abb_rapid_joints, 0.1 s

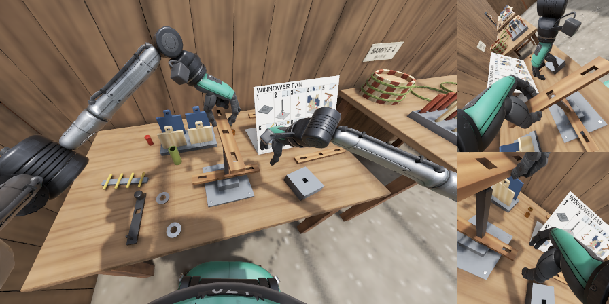R joints 56 57 -59 126 44 -71 51, 468 -128 170, -1 6 -100, 97 23 1, 52, tips 15 13 124, 23 80 126, 7 80 126, -10 41 65, -22 39 59. L joints 71 29 -48 94 84 -85 -21, 501 25 278, -5 -1 -100, -24 97 0, 30, tips 16 -23 124, 23 -69 126, 7 -68 125, -10 -43 56, -22 -42 51. Torso joints 251. Base. Head 1 42. Camera 133 1 561, 66 1 -75, 2 -100 0
T_ROB_R: MoveAbsJ [56.1,56.8,-58.7,125.7,44.3,-71.5,51.3], vmax, fine, tool0;
T_ROB_R: g_MoveTo 52.4;
T_ROB_R: Set_thumb [14.9,12.7,124.5];
T_ROB_R: Set_index [23.5,79.7,125.6];
T_ROB_R: Set_middle [6.5,80.4,125.6];
T_ROB_R: Set_ring [-9.7,40.6,65.4];
T_ROB_R: Set_little [-21.5,39.4,59.2];
T_ROB_L: MoveAbsJ [70.6,28.9,-48.2,93.9,83.7,-84.8,-21.0], vmax, fine, tool0;
T_ROB_L: g_MoveTo 30.1;
T_ROB_L: Set_thumb [15.8,-23.4,124.1];
T_ROB_L: Set_index [23.2,-68.5,125.6];
T_ROB_L: Set_middle [6.8,-68.4,124.9];
T_ROB_L: Set_ring [-10.4,-42.7,55.9];
T_ROB_L: Set_little [-21.9,-41.7,51.0];
Set_torso [251.2];
Set_base [0.0,0.0,0.0];
Set_head [0.9,42.2];

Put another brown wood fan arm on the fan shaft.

T_ROB_R: MoveAbsJ [56.1,56.8,-58.7,125.7,44.3,-71.5,51.4], vmax, fine, tool0;
T_ROB_R: Set_thumb [15.0,13.1,124.5];
T_ROB_R: Set_index [23.4,79.9,125.6];
T_ROB_R: Set_middle [6.5,79.6,125.6];
T_ROB_R: Set_ring [-9.7,40.6,65.0];
T_ROB_R: Set_little [-21.3,39.4,59.0];
T_ROB_L: MoveAbsJ [69.0,29.1,-48.6,93.4,83.5,-83.9,-22.1], vmax, fine, tool0;
T_ROB_L: g_MoveTo 14.9;
T_ROB_L: Set_thumb [18.5,-52.4,114.2];
T_ROB_L: Set_index [21.4,-53.1,121.4];
T_ROB_L: Set_middle [6.0,-54.4,119.9];
T_ROB_L: Set_ring [-10.6,-42.9,55.8];
T_ROB_L: Set_little [-21.3,-41.3,51.4];
Set_base [0.0,0.1,0.0];
